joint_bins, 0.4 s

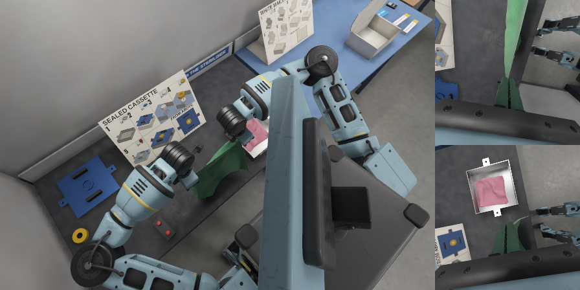R joints 118 22 -103 112 104 -98 -4, 360 -120 280, -1 -34 -94, -100 -1 1, 2. L joints 99 40 -81 120 95 -98 -10, 360 148 279, -1 0 -100, -100 1 1, 2. Torso joints 513. Base. Camera 114 231 1089, 31 -29 -91, -65 -76 2

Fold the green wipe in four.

107 113 117 81 105 137 98 0 111 122 118 86 103 140 90 4 128 128 128 128
